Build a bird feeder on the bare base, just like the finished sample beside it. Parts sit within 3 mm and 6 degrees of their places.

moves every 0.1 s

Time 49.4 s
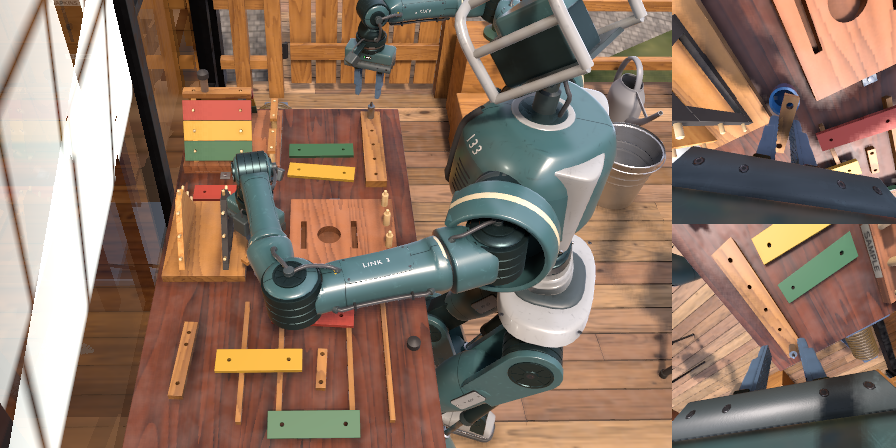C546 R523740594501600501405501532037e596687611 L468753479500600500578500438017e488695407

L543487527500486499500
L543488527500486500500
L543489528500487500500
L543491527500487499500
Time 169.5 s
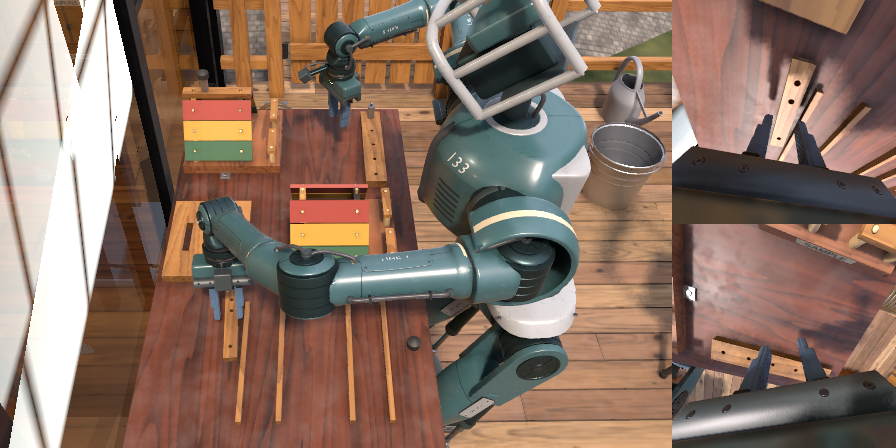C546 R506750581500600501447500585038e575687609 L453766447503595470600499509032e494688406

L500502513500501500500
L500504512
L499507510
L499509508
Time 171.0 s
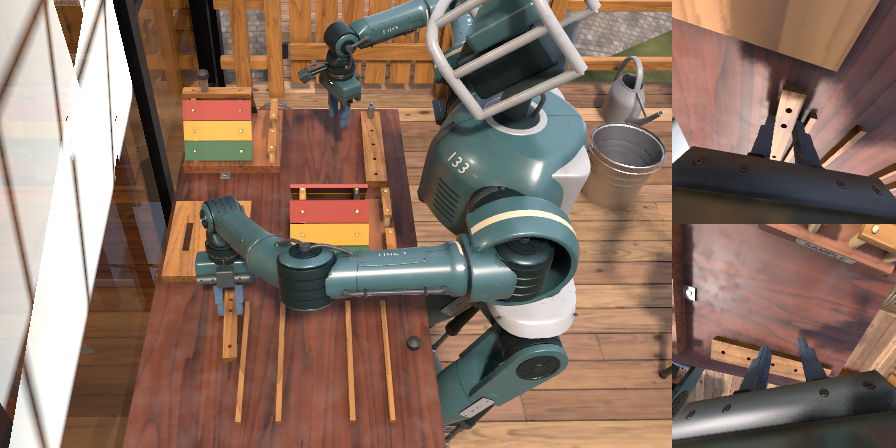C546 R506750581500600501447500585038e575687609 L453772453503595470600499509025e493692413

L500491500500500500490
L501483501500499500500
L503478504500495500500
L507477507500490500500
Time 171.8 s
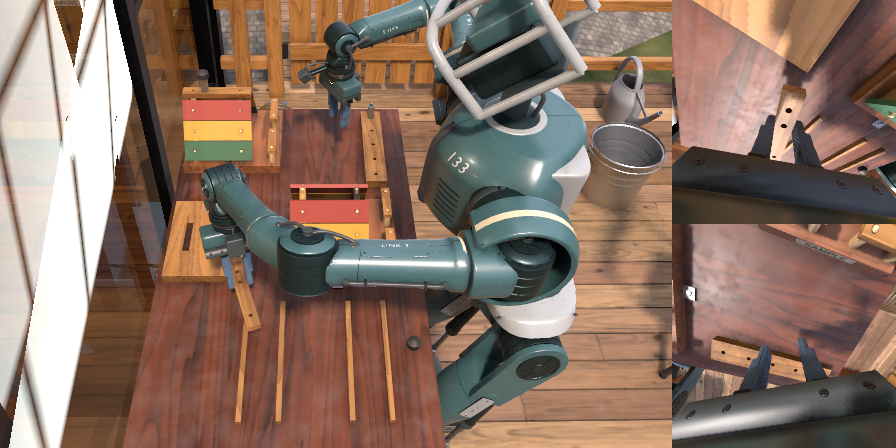C546 R506750581500600501447500585038e575687609 L458757459510595472595499532025e493685415

L517480520500482500500
L518480521500482500500
L517481521500482500500
L517481520500481500500
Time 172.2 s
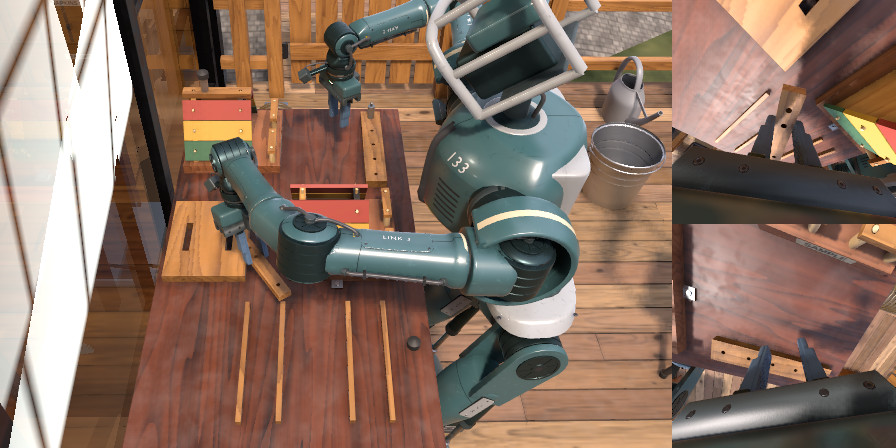C546 R506750581500600501447500585038e575687609 L467747469518596476581500559025e493681418

L518481521500481499500
L518481522500482499500
L518481522500482500500e502488508
L518482522500481500500
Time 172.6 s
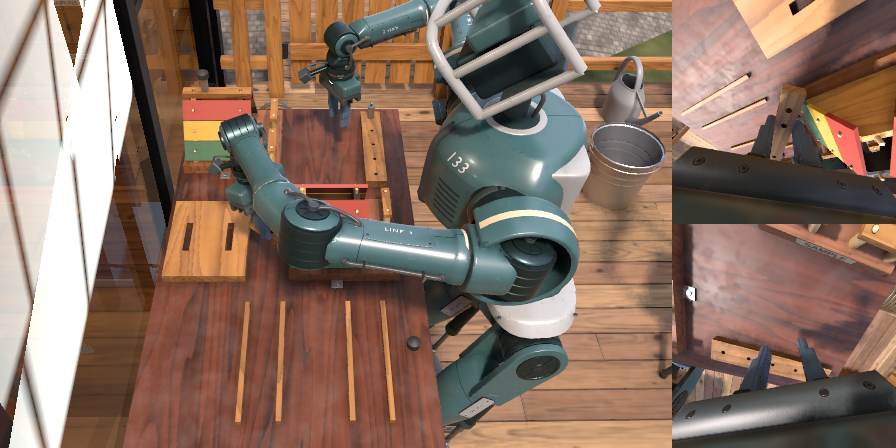C546 R506750581500600501447500585038e575687609 L474739478524595482561500579025e494677421

L517482522500482500500
L517483522500482500500
L518483522500482500500
L518483522500482499500
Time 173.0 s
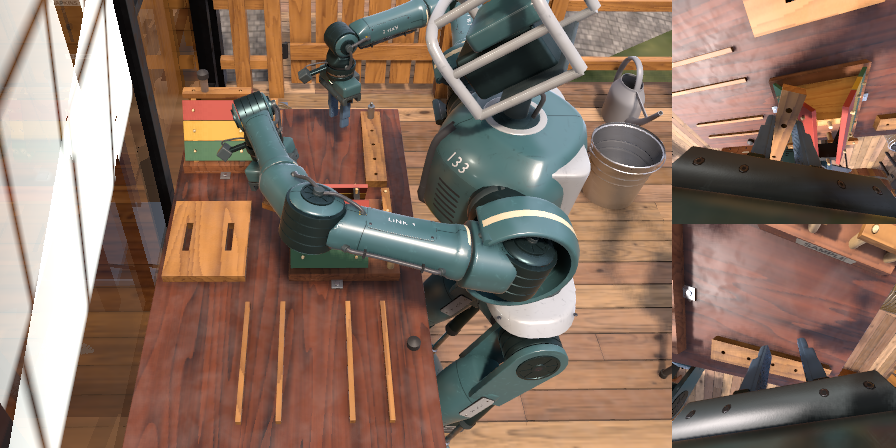C546 R506750581500600501447500585038e575687609 L482731488527596489537500593025e495673425

L518483523500482499500
L518484524500482500500
L518488523500482500500
L517491521500483500500
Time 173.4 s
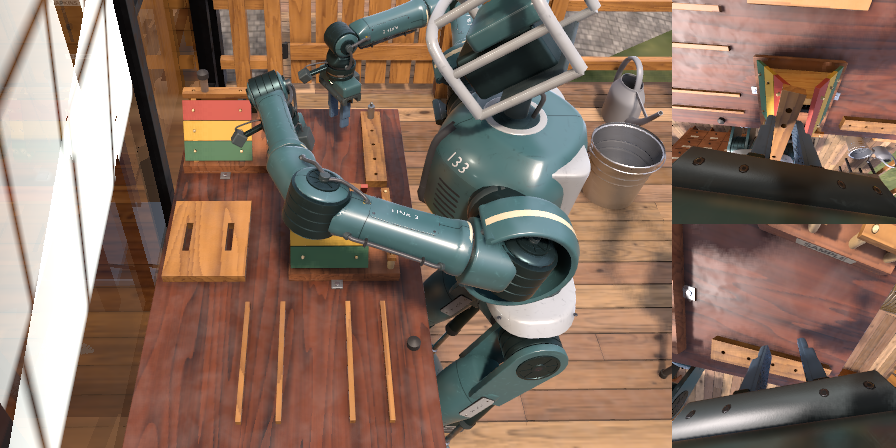C546 R506750581500600501447500585038e575687609 L490724498530595497511500599025e496669429

L512500515500488500500
L507509509501492500500
L503514504
L501513501
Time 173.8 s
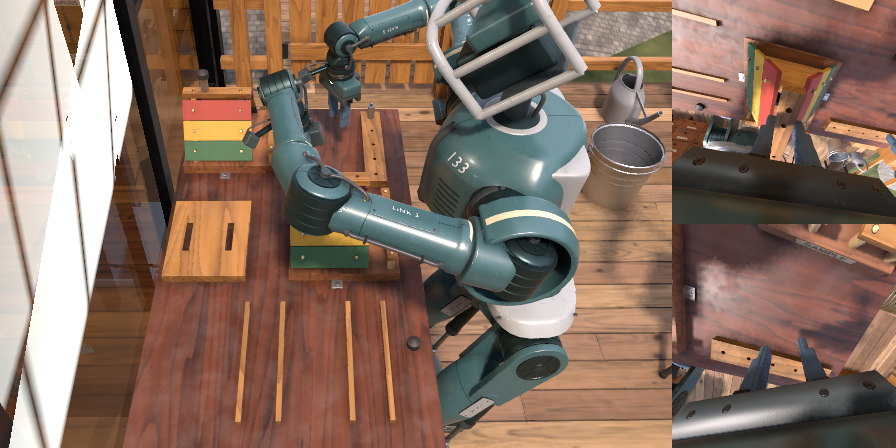C546 R506750581500600501447500585038e575687609 L494727503530595501498500600025e496670430

L500508500
L500503500
hold
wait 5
L499501499
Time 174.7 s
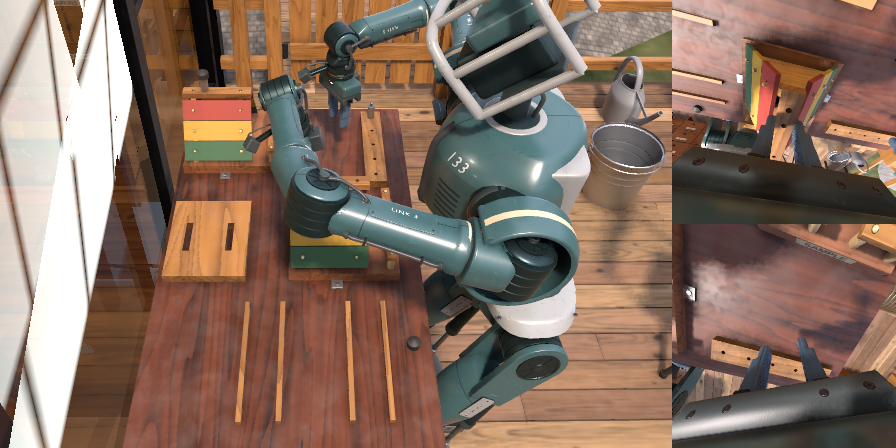C546 R506750581500600501447500585038e575687609 L494729503530595501498499600025e496671430

L499503499
L500505500
L500506500
L500506500
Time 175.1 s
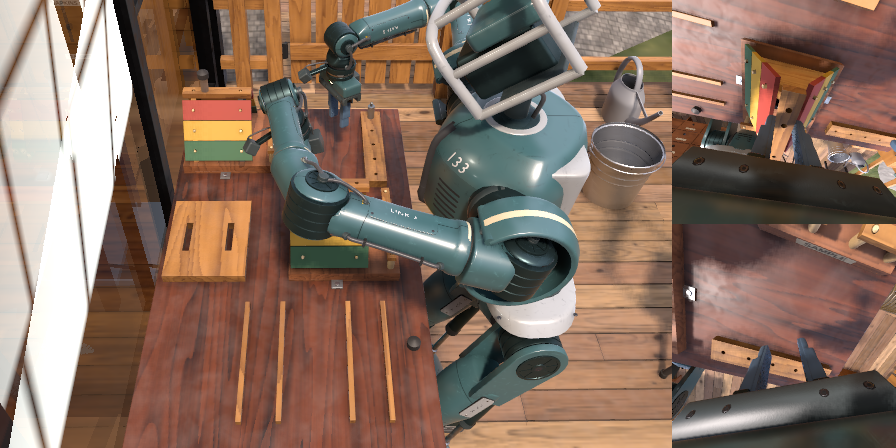C546 R506750581500600501447500585038e575687609 L493731503530595501498500600025e496672430

L500506500
L500506500
L501505500
L501505500
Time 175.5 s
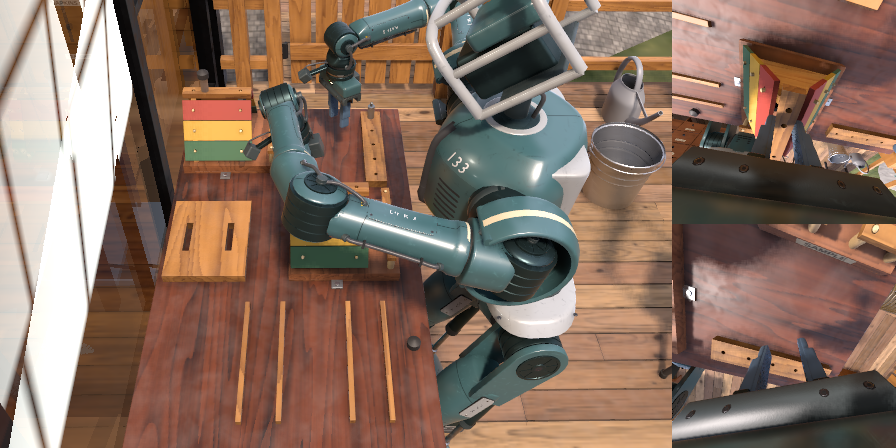C546 R506750581500600501447500585038e575687609 L494733503530595501498499600025e495673430

L500504500
hold
hold
L500501500500499500510
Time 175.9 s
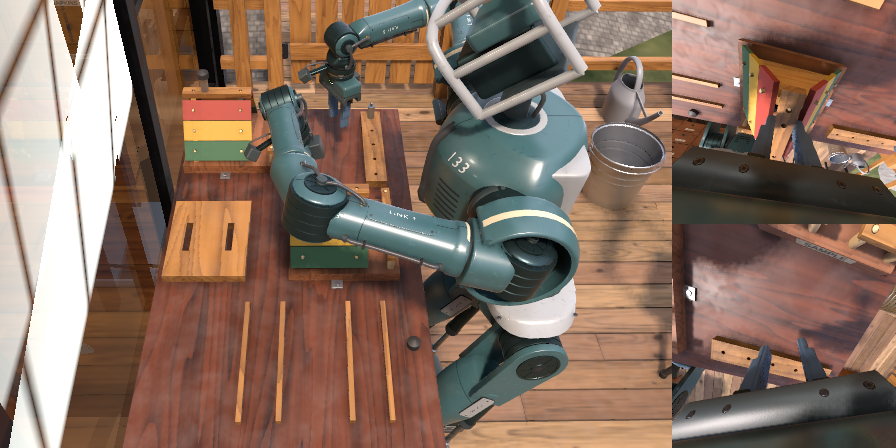C546 R506750581500600501447500585038e575687609 L494734503530595501498500600025e495673430

L500501500500499500509
hold
hold
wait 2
R507498509501500499500 L500490500
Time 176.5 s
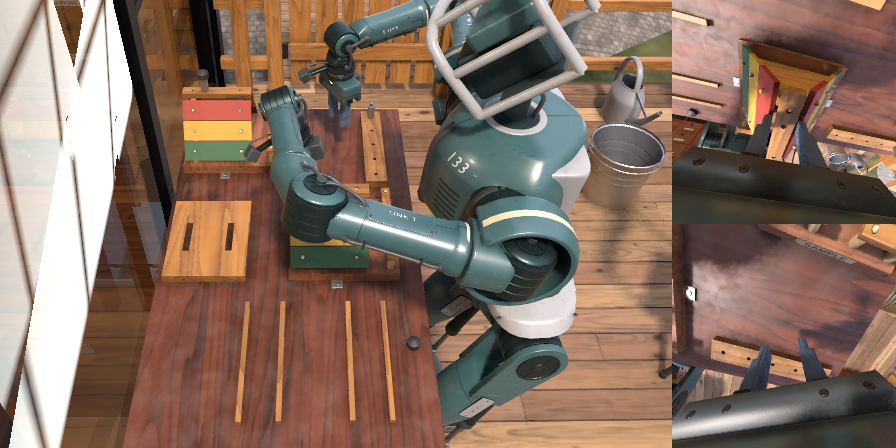C546 R506750581500600501447500585038e575687609 L494734503530595501497500600034e495674430

R515496520502500497500 L501481498500501500512
R524495532504500494500 L508479489499502499500
R529495539505500491500 L517484477499503498500
R531495541506500490500 L524495467500505498500
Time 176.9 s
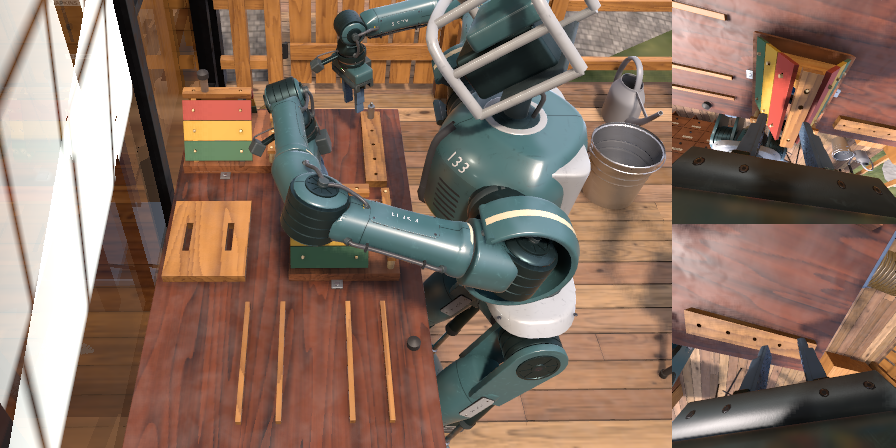C546 R515748594508599506447500585038e583685608 L497727498531595500500500600046e495669425

R531497540506500490500 L529506461500508497500
R527503535505501492500e515499497 L531514458499510496500
R520508527504501494500 L531518458498510496500
R511512516 L531520459498511496500
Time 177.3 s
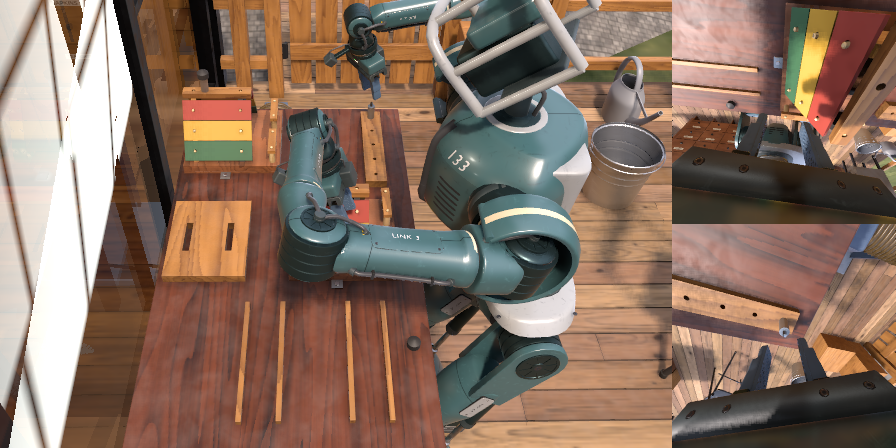C546 R527750609521597513448500585038e589684607 L512733478535593494515501599046e495670409

R504512506 L530522460499511495500
R501507501 L529522460499511495500
L529524460498512495500
L529525461498512496500
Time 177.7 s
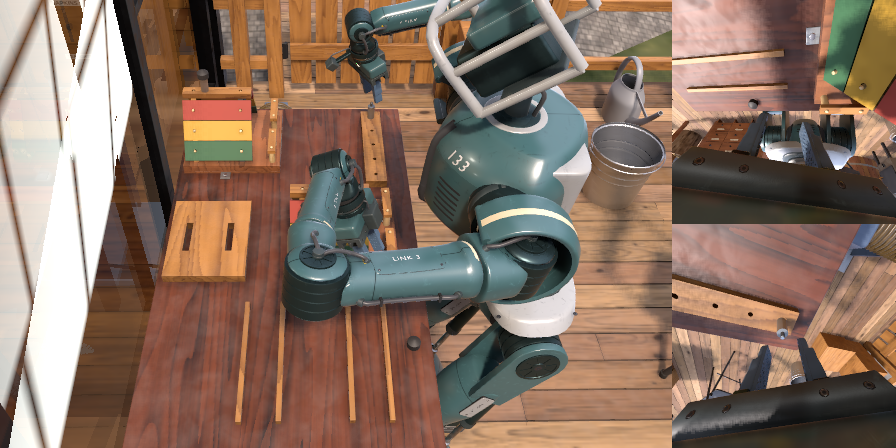C546 R528752610521597513447500585038e589684607 L525743461540591486532501595046e496676397

L529526461499511496500
L528525462499510496500
L527525463499509497500e507510480
L524523467499507497500e507509482
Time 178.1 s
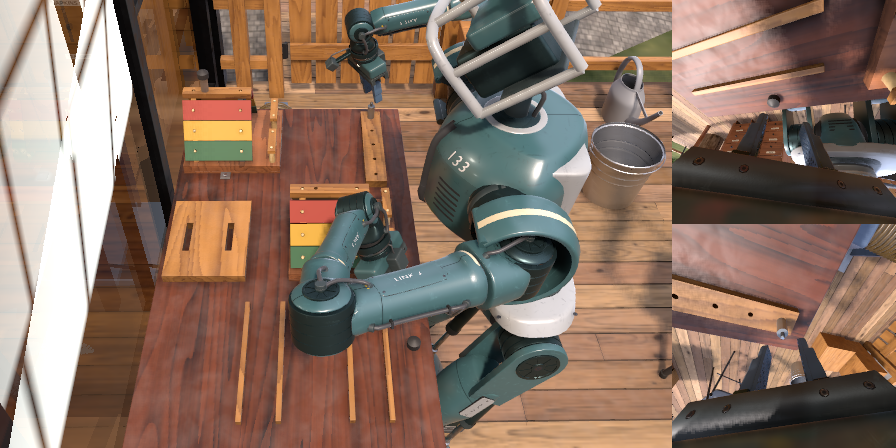C546 R528752610521597513448500585038e590684607 L537754445542588479545500589046e499682387

L519519473499505498500e507512485
Re499499500 L514514480499504499500e505510489
L509508488e503505493
L504504495e501501497
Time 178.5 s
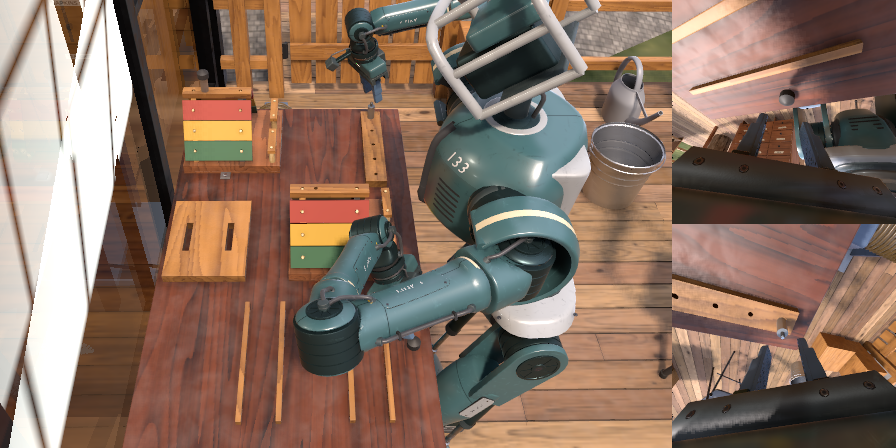C546 R528752610521597513448500585038e590684607 L542759437542587476549500587046e501685382

L501502498500500499500
hold
L500500500500500500500
R500502500
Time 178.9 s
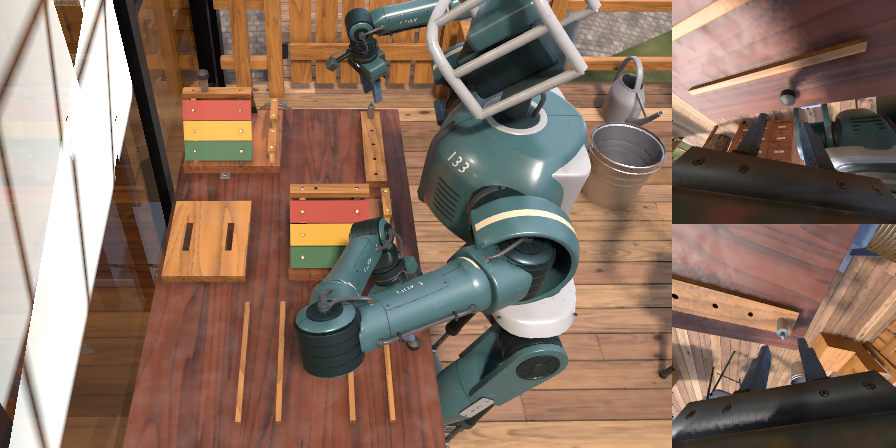C546 R528752610521597513448500585038e590684607 L542759437543587476549500587046e502686382

R500510500
R500519500500499499500
R500524500
R499525500500500500500
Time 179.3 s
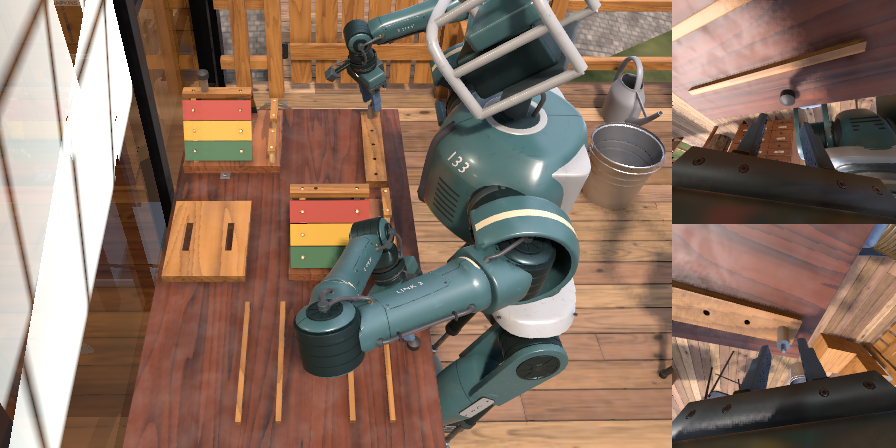C546 R528759610522597513447500585038e587684607 L542759437543587476549500587046e502686382

R500521500
R500515500
R500508500
hold
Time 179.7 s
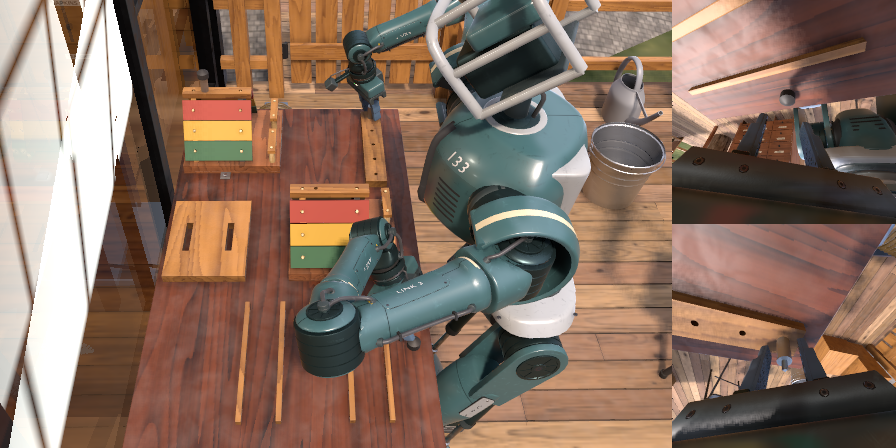C546 R528766610522597513447500585038e585684608 L542759437543587476549500587046e502686382

hold
R500499500500500500472
hold
R500500500
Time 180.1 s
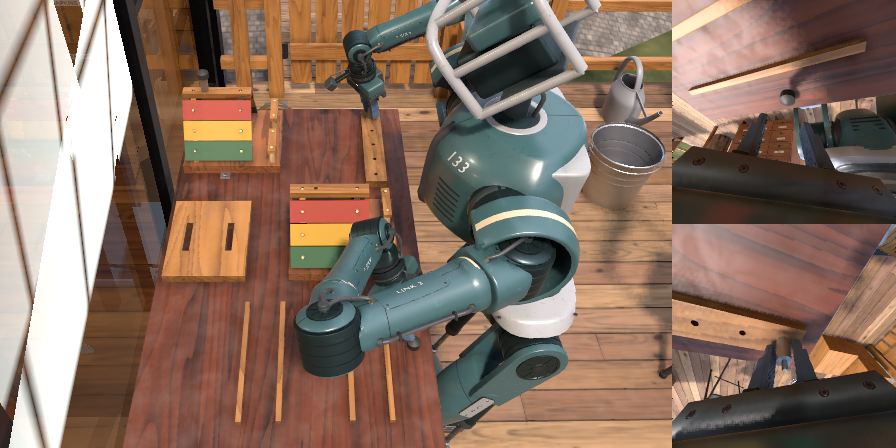C546 R528766610522597513447500585019e585684608 L542759437543587476549500587046e502686382

hold
hold
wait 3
R500495500
R500489500
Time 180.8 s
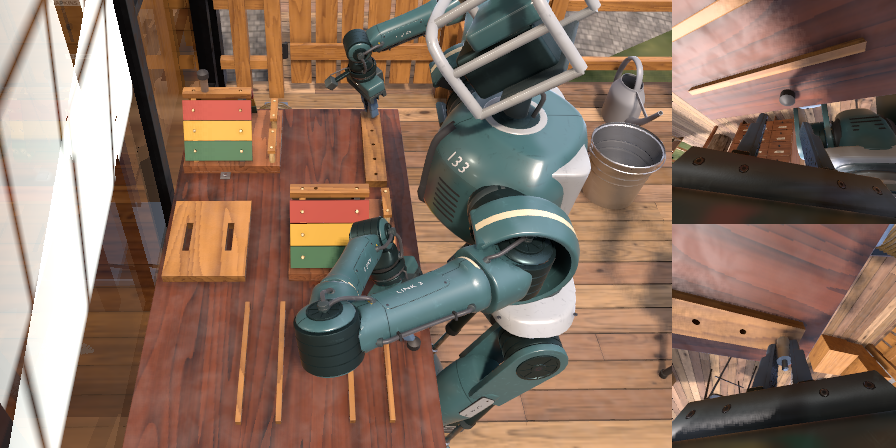C546 R528765610522597513447500585017e585684608 L542759437543587476549500587046e502686382

R499485499
R499484497
R496480487
R492475474e497505501
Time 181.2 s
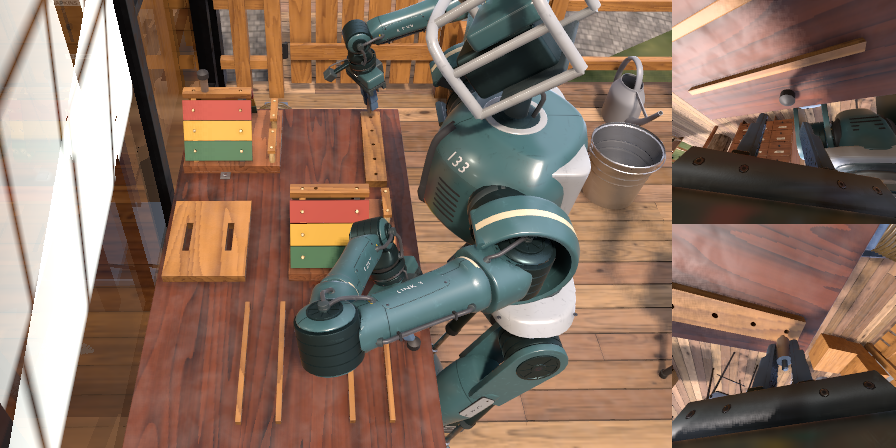C546 R526757606521597513447500585017e587683607 L542759437543587476549500587046e502686382

R488474462
R486476456
R486478452
R486479451
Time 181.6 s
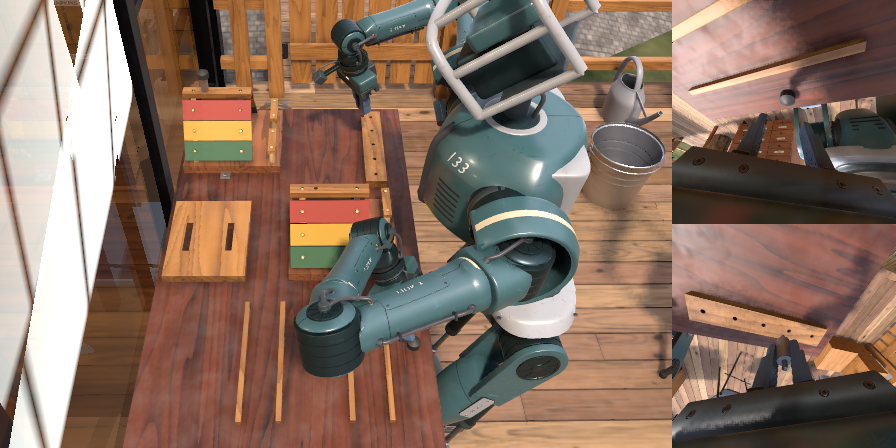C546 R520746587521597514447500585017e579686609 L542759437543587476549500587046e502686382

R485480451
R485481451
R485482451
R485482450
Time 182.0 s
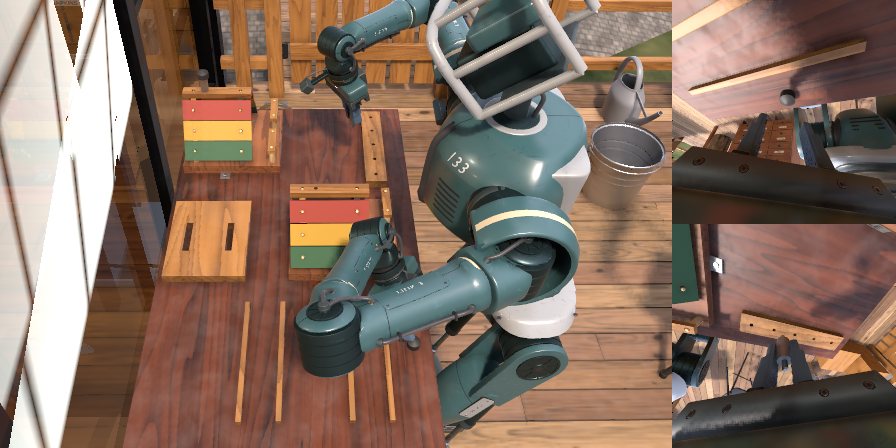C546 R514738566521597514447500585017e560688609 L542759437543587476549500587046e502686382

R485481450e443501489
R485481451e442497484
R485482451500500500500e444496478
R485482451e446490473 Le501500500
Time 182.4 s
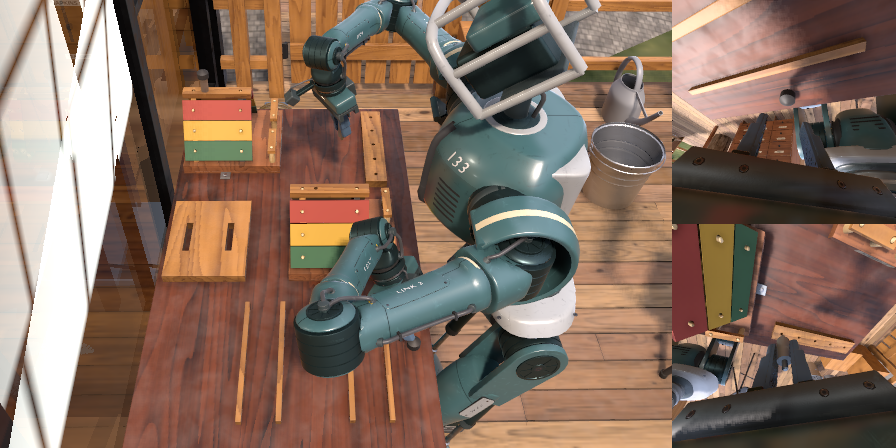C546 R507730544521597514447499585017e536688602 L542759437543587476549500587046e502686382

R485482451e451478469
R485482450e457469467
R485483450e461469463
R485485451e466471460
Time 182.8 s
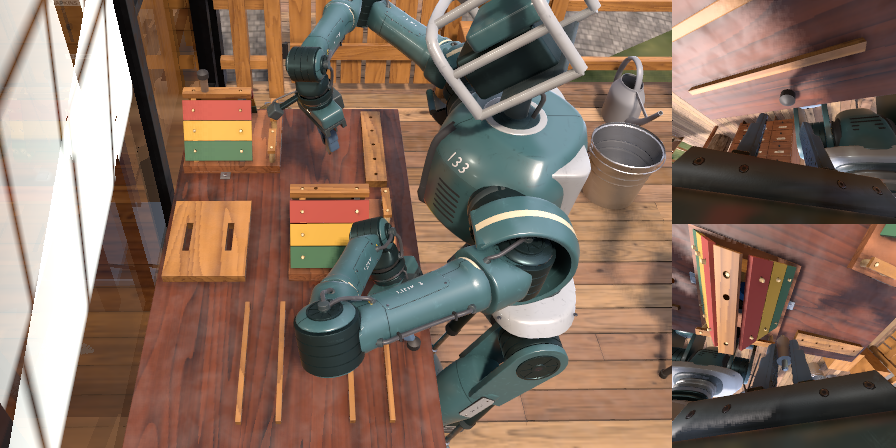C546 R501723525521597514447499585017e516676588 L542759437543587476549500587046e502686382

R485488451e470474458
R486492453e473482457
R490502465
R493512478
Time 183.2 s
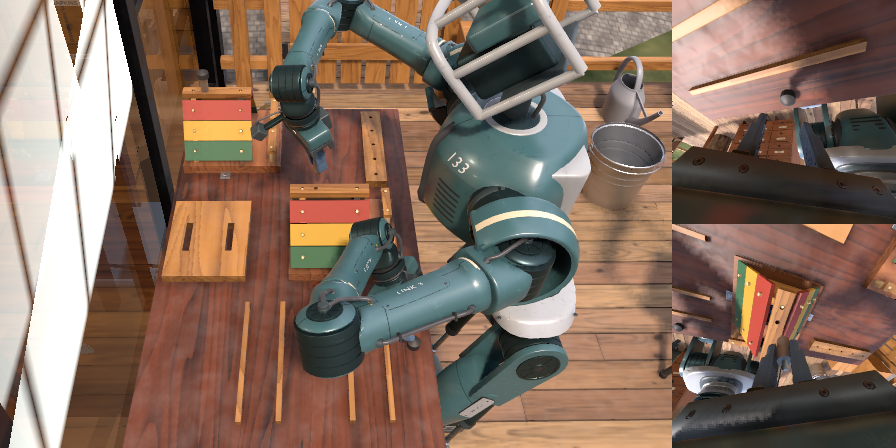C546 R495721505521597514447499585017e504669571 L542759437543587476549500587046e502686382

R497516491
R499514498
R500508500500500500500
hold
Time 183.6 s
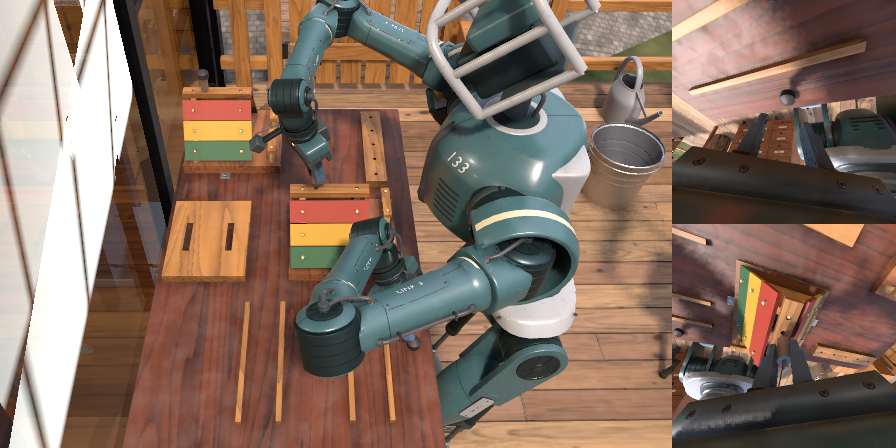C546 R495726504522597514447500585017e502671569 L542759437543587476549500587046e502686382

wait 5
R500501501
R499502501
R499503501
R499504500
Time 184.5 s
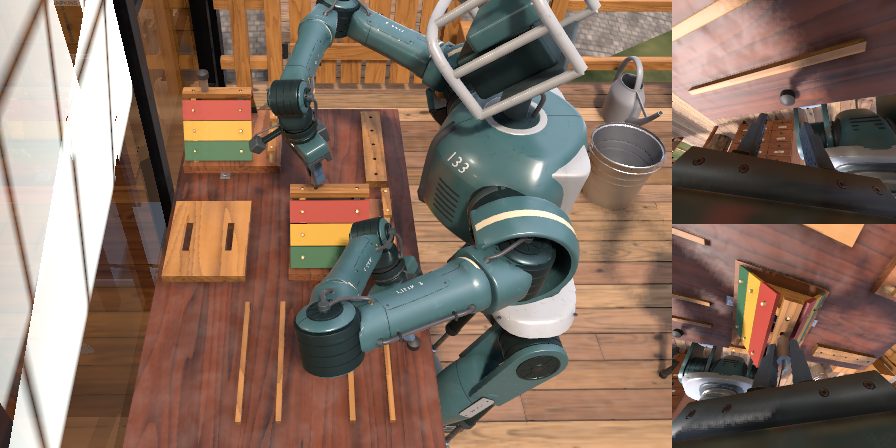C546 R495727504522597514447500585017e502672569 L542759437543587476549500587046e502686382

R500505500
R500506500
R500506500
R500506500
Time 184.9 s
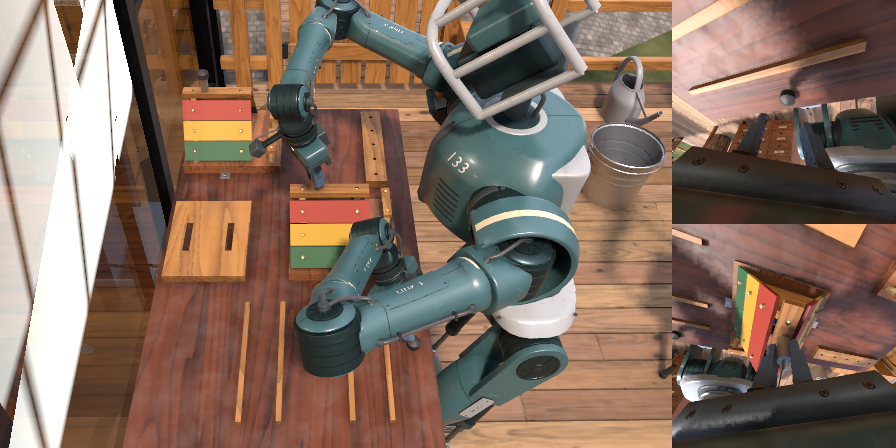C546 R494729504522597514447500585017e502673569 L542759437543587476549500587046e502686382

R500506500
R500505500
R500503500
hold
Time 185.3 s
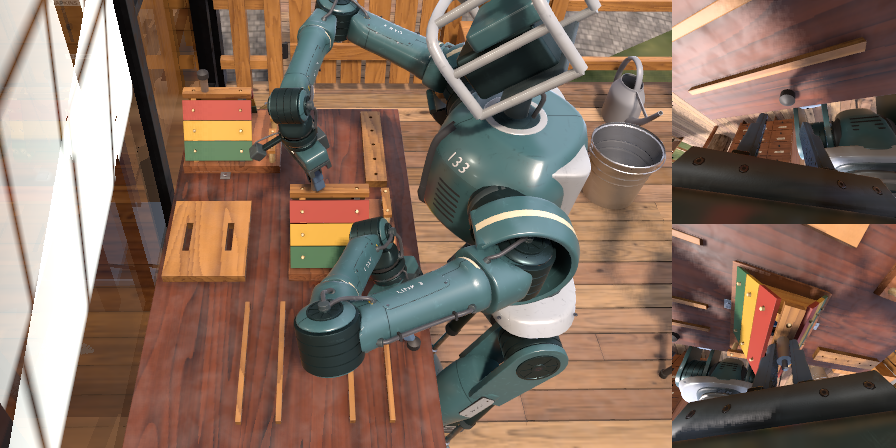C546 R494731504522597514447500585017e502674569 L542759437543587476549500587046e502686382

hold
R500500500
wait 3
R500500500500500500510
R500500500500500500509
hold
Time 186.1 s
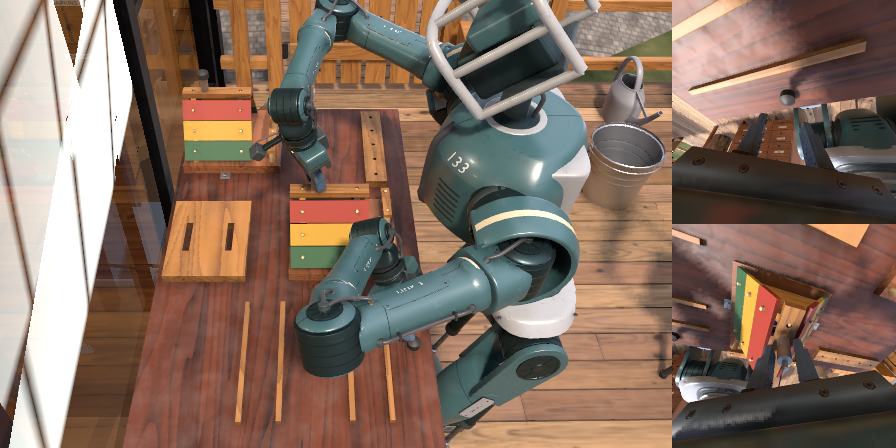C546 R494731504522597514447500585026e502674569 L542759437543587476549500587046e502686382

hold
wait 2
R500491500 L502505499
R500482500 L503511498500499500500
R500477500 L502511499
